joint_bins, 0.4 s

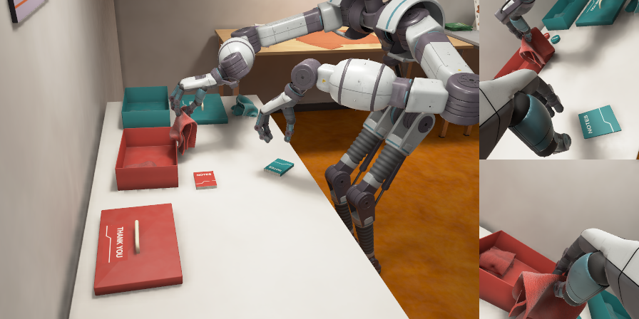R joints 97 19 -81 90 13 -84 83, 890 51 182, 38 -8 -92, 90 -19 39, 4, tips 18 49 152, 30 72 154, 6 75 154. L joints 81 71 -61 119 78 -63 3, 618 293 156, -9 9 -99, -73 67 13, 43, tips 21 -26 153, 30 -90 155, 6 -90 154. Torso joints 464. Base. Camera 1206 1530 789, -30 -83 -47, -94 33 2

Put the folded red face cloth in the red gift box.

129 123 132 107 152 138 115 0 128 129 127 128 128 128 128 127 128 128 128 128 128 128 128 128 92 128 128 128 128 128 128 128 128 128 128 128 128 128
